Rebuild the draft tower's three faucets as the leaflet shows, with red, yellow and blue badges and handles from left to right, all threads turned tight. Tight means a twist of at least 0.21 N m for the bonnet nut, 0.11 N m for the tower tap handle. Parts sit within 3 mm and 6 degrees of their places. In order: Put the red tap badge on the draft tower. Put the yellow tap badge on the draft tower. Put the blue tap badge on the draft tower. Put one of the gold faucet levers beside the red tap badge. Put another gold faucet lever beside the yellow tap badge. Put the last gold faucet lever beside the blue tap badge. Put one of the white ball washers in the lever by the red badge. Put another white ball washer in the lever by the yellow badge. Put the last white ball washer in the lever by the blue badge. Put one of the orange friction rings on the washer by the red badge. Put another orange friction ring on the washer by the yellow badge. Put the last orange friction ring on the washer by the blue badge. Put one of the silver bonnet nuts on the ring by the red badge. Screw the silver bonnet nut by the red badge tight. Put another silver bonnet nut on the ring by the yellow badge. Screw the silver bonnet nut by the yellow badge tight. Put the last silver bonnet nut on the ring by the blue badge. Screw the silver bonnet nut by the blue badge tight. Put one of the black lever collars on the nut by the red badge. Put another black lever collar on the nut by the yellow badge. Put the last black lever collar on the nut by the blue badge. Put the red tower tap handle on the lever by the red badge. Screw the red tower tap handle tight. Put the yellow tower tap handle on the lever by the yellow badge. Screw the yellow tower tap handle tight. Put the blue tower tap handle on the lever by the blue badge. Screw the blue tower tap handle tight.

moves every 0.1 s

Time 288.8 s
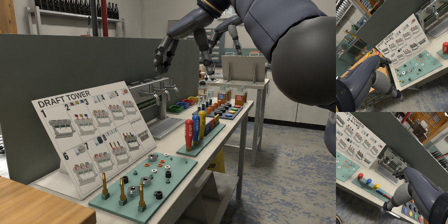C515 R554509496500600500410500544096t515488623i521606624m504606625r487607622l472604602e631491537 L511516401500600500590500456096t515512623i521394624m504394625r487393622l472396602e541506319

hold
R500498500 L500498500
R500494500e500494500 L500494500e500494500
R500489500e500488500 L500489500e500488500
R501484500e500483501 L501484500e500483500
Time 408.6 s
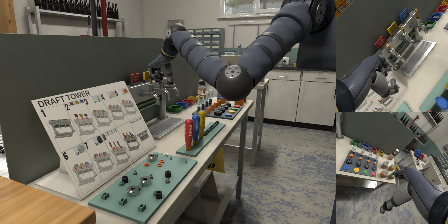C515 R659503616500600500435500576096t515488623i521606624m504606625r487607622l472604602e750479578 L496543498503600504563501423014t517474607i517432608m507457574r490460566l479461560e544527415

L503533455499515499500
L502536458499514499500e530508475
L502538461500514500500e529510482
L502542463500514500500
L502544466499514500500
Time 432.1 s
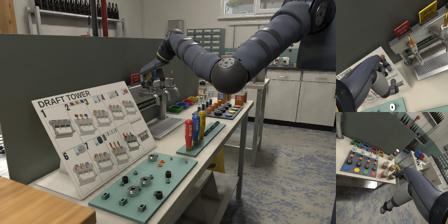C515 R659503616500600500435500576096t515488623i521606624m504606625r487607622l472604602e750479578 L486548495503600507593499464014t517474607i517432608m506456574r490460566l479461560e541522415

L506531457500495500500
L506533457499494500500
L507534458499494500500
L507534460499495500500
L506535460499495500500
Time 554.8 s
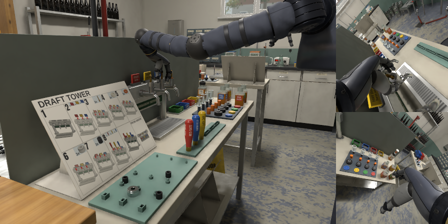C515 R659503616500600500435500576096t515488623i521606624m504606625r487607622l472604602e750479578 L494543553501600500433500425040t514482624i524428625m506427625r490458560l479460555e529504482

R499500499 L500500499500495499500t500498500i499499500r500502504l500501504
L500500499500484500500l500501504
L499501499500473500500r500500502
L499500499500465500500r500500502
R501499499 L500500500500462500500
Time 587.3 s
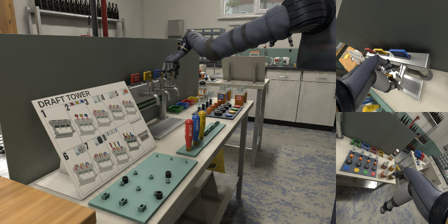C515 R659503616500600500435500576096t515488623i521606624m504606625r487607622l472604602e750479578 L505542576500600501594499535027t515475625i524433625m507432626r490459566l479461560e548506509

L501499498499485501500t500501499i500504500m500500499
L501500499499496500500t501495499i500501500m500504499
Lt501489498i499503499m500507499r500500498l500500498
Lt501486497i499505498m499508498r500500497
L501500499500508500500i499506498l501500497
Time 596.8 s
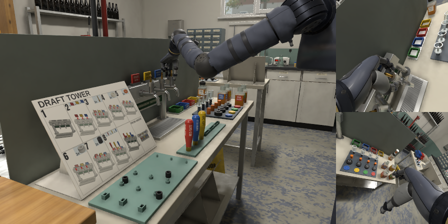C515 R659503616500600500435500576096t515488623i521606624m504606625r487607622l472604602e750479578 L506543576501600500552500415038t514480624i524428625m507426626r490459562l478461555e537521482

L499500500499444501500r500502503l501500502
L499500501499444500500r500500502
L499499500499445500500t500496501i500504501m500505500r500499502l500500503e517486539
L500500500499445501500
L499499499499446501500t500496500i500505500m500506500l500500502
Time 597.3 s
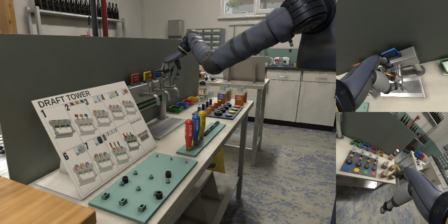C515 R659503616500600500435500576096t515488623i521606624m504606625r487607622l472604602e750479578 L505543576500600501600500500033t515477625i524430626m506430626r490460566l478461559e547518499

L501500499499451501500t500495500i500507500m500506500
L501499499498461500500t500495500i500507500m500506500
L501500499498478500500t501500500i500507500m500501500
L501500499499496500500t501495499i499503499m500504498e498491503
L501500499500514500500t502488497i498505498m499507497r500500498l500500498e486510484
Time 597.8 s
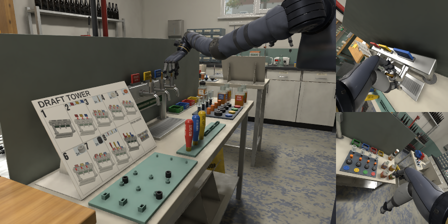C515 R659503616500600500435500576096t515488623i521606624m504606625r487607622l472604602e750479578 L505543576499600500585501552026t514475625i525435626m507433626r490459566l479461560e554506513

L501500499500529500500t502484496i498508497m499509497r500500497l501500497
L501500500500542499500t501488497i499507498m500507498
L501500500499550499500r500500497l501499497
L501500500500553500500r500500497
L501500500500552500500t499488497m500507497l500500498
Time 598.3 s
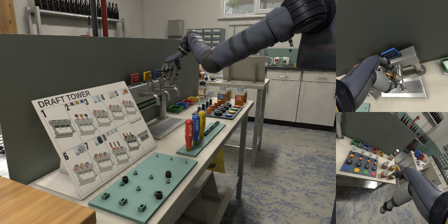C515 R659503616500600500435500576096t515488623i521606624m504606625r487607622l472604602e750479578 L505543576499600500598501479024t516474624i524435626m506434626r491459561l479460555e543518494

L501500500500552499500t500486496i498508497m500508496r499500497l500500498
L501500500500553499500t500484496i498509497m500509497l500500498
L502500500501553499500m500509497r500499497l500499498
L502500500501552499500l500499498
L501500500501552499500r500499498
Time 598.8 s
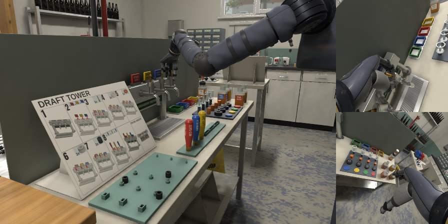C515 R659503616500600500435500576096t515488623i521606624m504606625r487607622l472604602e750479578 L506543576499600500538500407024t514473624i524435625m506434626r490459557l479459552e535518480

L501499500500550499500
L501499501500543499500
L501499501501533500500t501489498i499506499m500506498r500499500
L502499500501519500500t500497500i500501500m500501500r500499500
L501499500500501500500t499500500i500498500m500498500r500501500
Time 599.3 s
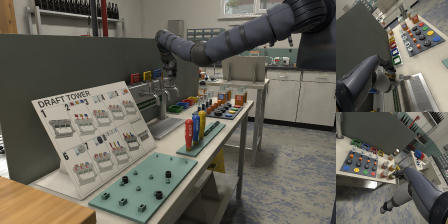C515 R659503616500600500435500576096t515488623i521606624m504606625r487607622l472604602e750479578 L506543576500600500471500404025t514475625i524436626m506434626r490458557l478459551e533510486

L500500500500477500500t500501500i500497500m500497500r500501500
L500501500500458500500t500502499i500495500m500496500
L501501500500448500500t501504499i500493500m500494500r500500501l500500501e508526488
L500499500500445500500i500494500m500495500r500501504l500500503
L500499501500444501500t501502500l500501503
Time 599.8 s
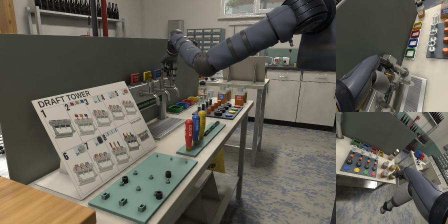C515 R659503616500600500435500576096t515488623i521606624m504606625r487607622l472604602e750479578 L506543576501600500541500409037t514480624i524428626m506427626r490459558l478459553e536520481

L499499501500444501500r500500506l501502505
L499501500500444501500r500500505
L499500500499444501500t500495501i500506500m500506500r500500505l500501504
L499499500499444500500t500495500
L499499500499445500500t500495500i500506500m500506500
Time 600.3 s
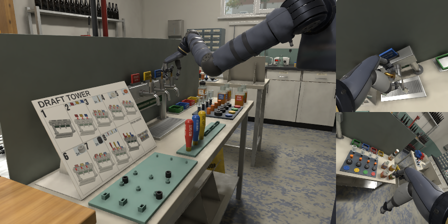C515 R659503616500600500435500576096t515488623i521606624m504606625r487607622l472604602e750479578 L506543576500600501599500488031t515477625i524431626m506431626r490460566l478461559e546520497

L500500499499449501500t500494500i500506500m500506500
L501500499498454501500i500506500m500501500
L501500499498466500500t501499500i500502500m500502499e515464530
L501500498499483500500t502492498i499504499m500505498r500500499
R500500499 Lt503487496i498508497m500510496r500500497l501499498
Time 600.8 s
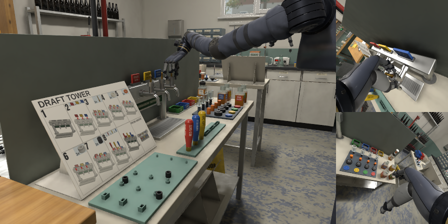C515 R659503616500600500435500576096t515488623i521606624m504606625r487607622l472604602e750479578 L505543576499600500584501554026t514474625i524435626m506433626r490460566l478461559e554506514

Li499507497m500508497l501499497
L501499499t501486496i499507497r500500497
L501499500499510500500t501479494i498511497m499510496r500500497l500500498
L501499500499527500500t501476492i498512496m499512495r500500497l500500498
L501499500500539500500i498513496r500500497l500500498
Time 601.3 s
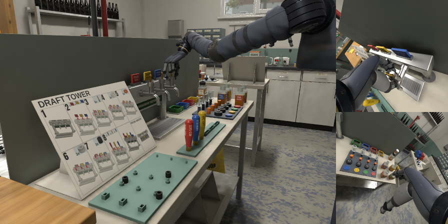C515 R659503616500600500435500576096t515488623i521606624m504606625r487607622l472604602e750479578 L505543576499600499592501538023t516473624i524435625m506434625r491460561l479460555e552511509

L501499499501548499500r500500497l501499498
L500499500500555499500l500499498
L501499500500558500500r499499498l500499498e475514454
L501499500500558500500
L501499500501555499500
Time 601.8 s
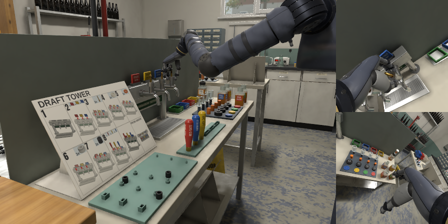C515 R659503616500600500435500576096t515488623i521606624m504606625r487607622l472604602e750479578 L506543576499600499583500444023t516473624i524435625m506434625r490459558l479459552e540521487

L501499500501550499500r500499499l500499499
L501499501501543499500
L501499501501537499500
L501499501501531499500m500512496r500499499
L501498501501526500500
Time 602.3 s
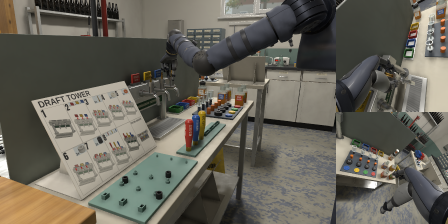C515 R659503616500600500435500576096t515488623i521606624m504606625r487607622l472604602e750479578 L506543576500600500522500402023t516473624i524436625m506434625r490458557l478458551e535518480

L502498501500522500500
L502499501500520500500
L502499501500518500500t498477492m500510496r500499499
L503499500500516500500
L503499500500514500500
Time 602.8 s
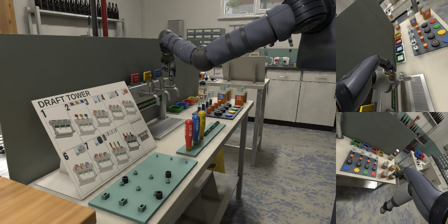C515 R659503616500600500435500576096t515488623i521606624m504606625r487607622l472604602e750479578 L506543576499600501487500401023t518473624i524436625m505435625r490457556l478458551e534514483

L502499501500512499500t496477492
L502499501500510499500
L503498500500508500500t496480494i498510497m501508497
L503499500499506500500t498491498i499504499m500503499
L503499501499503500500t500501500i500499500m500499500
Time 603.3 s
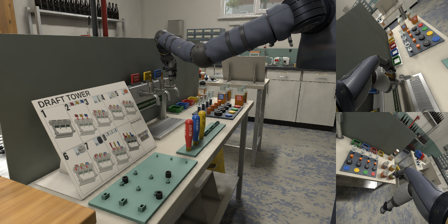C515 R659503616500600500435500576096t515488623i521606624m504606625r487607622l472604602e750479578 L506543576500600501472501404023t518474624i524436625m505435625r490457556l478458551e534511487

Lt500502500i500498500m500498500
Lt500502500i501496500m500497500
Lt500502500i500495500m500496500
Lt499504500i500493500m500494500r500502504l500502502
R499500500 L498500499t498504500m501495500l500501503
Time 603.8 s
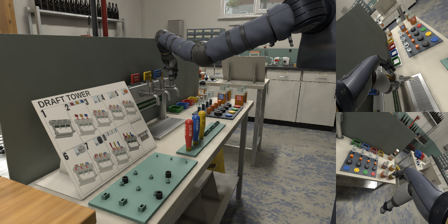C515 R659503616500600500435500576096t515488623i521606624m504606625r487607622l472604602e750479578 L506543576500600500470500405034t518479625i524430625m505430625r490458557l478459552e534511487

Lt497501500r500502507l501502506
hold
L500500499500499500500r500500504l500500503
R501500500 L501500500500490500500r500500502l500500502
L500501501500478500500r500500502
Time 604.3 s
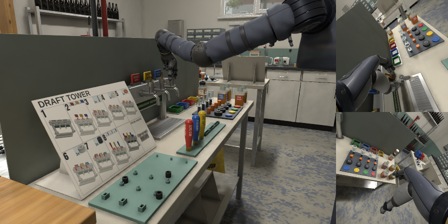C515 R659503616500600500435500576096t515488623i521606624m504606625r487607622l472604602e750479578 L506543576500600500476500403038t515480625i524427625m506427625r490459564l478460558e534512486

L500501500500468500500
L500500499500462500500r500500501l500500501
L501499500500463500500
L500499501500468500500
L500500501500479500500
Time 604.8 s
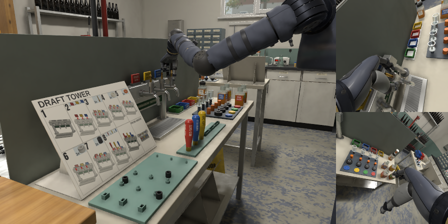C515 R659503616500600500435500576096t515488623i521606624m504606625r487607622l472604602e750479578 L506543576500600500536500407038t515480625i524427625m506427625r490460566l478461559e535519480

hold
hold
L500500499500500500500
hold
hold
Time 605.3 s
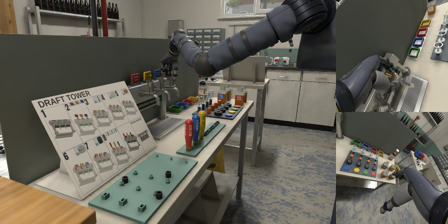C515 R659503616500600500435500576096t515488623i521606624m504606625r487607622l472604602e750479578 L506543576500600500544500410038t515480625i524427625m506427625r490460566l478461559e535519480

L499500500
L497500499t500497500i500502500m500503500
Lt500494500i500505500m500505500
L498499499m500505500
Lt500495500i500505500m500505500
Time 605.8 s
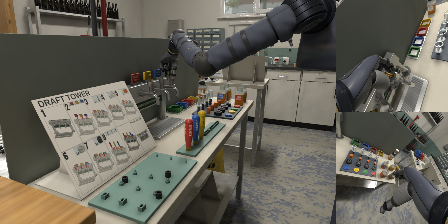C515 R659503616500600500435500576096t515488623i521606624m504606625r487607622l472604602e750479578 L505543576500600500543500410029t515476625i524431625m506432625r490460566l478461559e535519480

Lt499500500i500505500m500505500
Li500505500m500505500
L500500500t500494499i499501500m500502499
Lt502479495i498507498m500507497r500500498l501500498
Lt503466488i498513496m500513494r500500497
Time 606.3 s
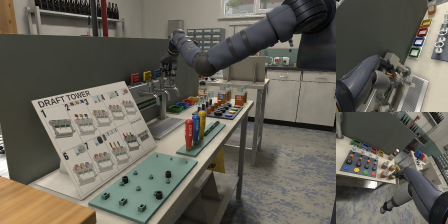C515 R659503616500600500435500576096t515488623i521606624m504606625r487607622l472604602e750479578 L505543576500600500543500410025t515475625i523434626m506435625r490460565l479461559e535519480

Lt504462484i498517494m499516492l501500497
Lt504464485m499517492r500500497
L500500501500506500500t504463484i497519493m499518492r500500497l500500498
L500499501500512500500r500500497l500500498
L500499500500516500500r500500497l500500498
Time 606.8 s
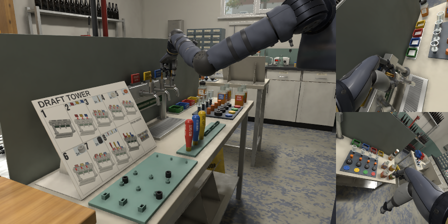C515 R659503616500600500435500576096t515488623i521606624m504606625r487607622l472604602e750479578 L505543576500600500533500406022t517473625i524434625m505436625r490460560l479460555e535518480

L500500500500517500500
L501500501501517500500r500499497l500499498
L502499501501517500500
L502499501500518500500t497463484m501515493l500499498
L502499501500518500500t495464484r499499499
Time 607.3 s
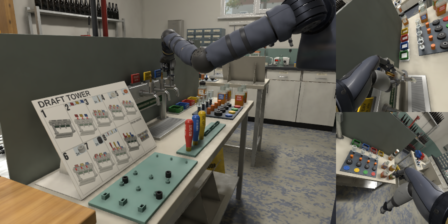C515 R659503616500600500435500576096t515488623i521606624m504606625r487607622l472604602e750479578 L505543576500600500502500400021t522472624i523434625m505438625r491459557l479459552e534516481

L503499500500517500500
L503499500500517500500
L503500500500518500500t493464484r500498499l500499499
L504499500500518499500
L504499500500513499500t491464484
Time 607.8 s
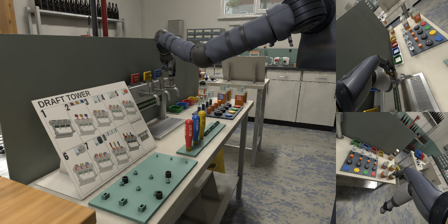C515 R659503616500600500435500576096t515488623i521606624m504606625r487607622l472604602e750479578 L504543576500600501476501403021t522472624i523433625m505438625r490457556l478458551e534511486

hold
Lt490464484
hold
Lt490469487i498517494m501513494
Lt495487496i499507498m501505498
Lt500501500i500499500m500499500
Lt500502500i500498500m500498500
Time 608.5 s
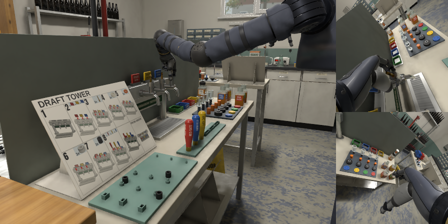C515 R659503616500600500435500576096t515488623i521606624m504606625r487607622l472604602e750479578 L505543576500600501471501404024t523473624i523432626m505437625r490457556l478458551e534511486

Lt500503500i500497500m500497500
L502500500499501500500t500503500i500496500m500497500
Lt497506500i500494500m500492500r500502504l500501503
Lt495505500i500497500m501493500r500501503
R498500500 L499500498t494503500r500502507l501502506
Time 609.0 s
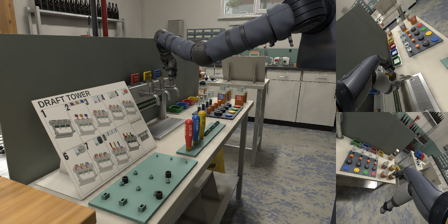C515 R659503616500600500435500576096t515488623i521606624m504606625r487607622l472604602e750479578 L506543576500600500470500405039t519480624i523426626m505427625r490458559l478459553e534510487

Lt496500500m501499500r500501504l500501503
R501500500 L500500500500499500500m501500500r500500504l500500503
L500500501500490500500t499499500i501500500r500500502l500500502
L500500500500478500500r500500502
L500500499500468500500t499500500r500500502
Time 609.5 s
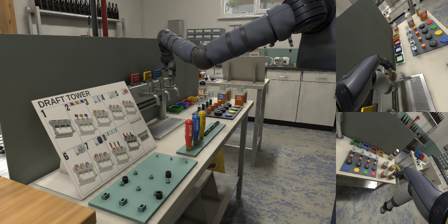C515 R659503616500600500435500576096t515488623i521606624m504606625r487607622l472604602e750479578 L505543576500600500491500400038t516480624i524426626m506427625r490459564l478460558e534513484

L500500499500462500500r500500502l501500501e499513483
L500500500500463500500r500501501
L500500500500468500500
R500500500 L500500501500479500500l500501501
L500500501500491500500
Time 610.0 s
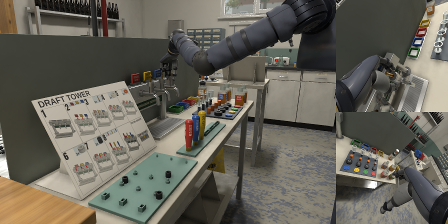C515 R659503616500600500435500576096t515488623i521606624m504606625r487607622l472604602e750479578 L505543576500600500542500409038t515480624i524426626m506427625r490460566l479461559e534518479

L500500500
hold
hold
hold
hold
Lt500496500i500505500m500504500
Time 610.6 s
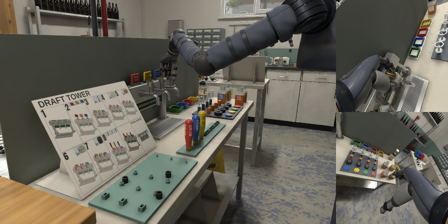C515 R659503616500600500435500576096t515488623i521606624m504606625r487607622l472604602e750479578 L505543576500600500544500410038t515480624i524426626m506427625r490460566l479461560e534518480

Lt500495500m500505500
Lt500495500i500506500m500505500
L500500500t500496500i500506500m500505500
Lt500501500i500506500m500505500
Lt500499500i499501500m500501500
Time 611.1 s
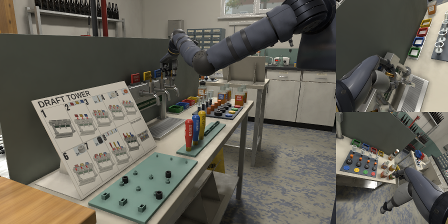C515 R659503616500600500435500576096t515488623i521606624m504606625r487607622l472604602e750479578 L505543576500600500544500410027t515476625i524434626m506434626r490460566l479461560e534518480

Lt501485496i499507498m500506497r500500499l500500499
Lt503471491i498513496m500511495r500500497l501500497
L500500500500501500500t504463485i498518494m499516493
L500499500500507500500i497518493r500500497l501499497
L500499501500514500500t503464485i497519493m499517493r500500497l501499497
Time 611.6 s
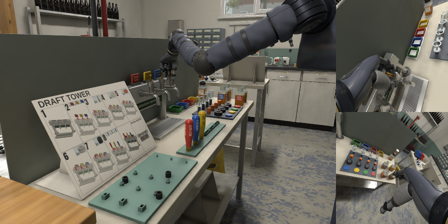C515 R659503616500600500435500576096t515488623i521606624m504606625r487607622l472604602e750479578 L505543576500600500537500407023t517473624i524435626m505436625r490460562l479461556e534518480

L500499501500517500500m500516493r500500497
L501499500500517500500r500500497l500500498
L501499500501517500500
L502499501501517500500t497464485m501514494r500499497l500500498
L502499500500518500500
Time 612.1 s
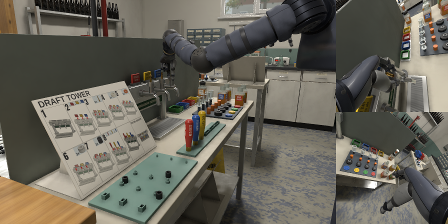C515 R659503616500600500435500576096t515488623i521606624m504606625r487607622l472604602e750479578 L505543576500600501508501400022t522473624i525435625m505437625r491460558l479460553e533516480

L501499500500518500500t494464484l500499498
L502500500500518500500
L503500500500517500500t494464485r499499499l500499499
L504500500500517499500
L504499500499517499500
